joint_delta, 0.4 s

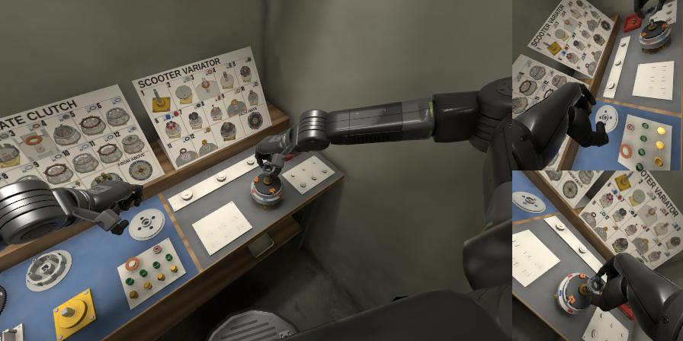R joints 92 50 -115 107 60 -35 39, 481 -169 148, 0 0 -100, 83 56 0, 19, tips 15 24 124, 15 71 125, 6 45 63, -11 43 56, -22 41 51. L joints 67 65 -82 128 50 -58 45, 398 195 182, 0 0 -100, -90 44 0, 23, tips 16 -21 106, 17 -73 107, 6 -44 74, -10 -40 66, -21 -39 59. Torso joints 378. Base. Head -15 50. Camera 66 -20 666, 62 -17 -77, -26 -97 0

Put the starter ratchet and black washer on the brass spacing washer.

R455491504479451521522484t500513497i502486497m500500500r500499500l501499501 L500500500500500500500499t500501500i500500500m500500500r500499500l501500500 B500500500 E500500
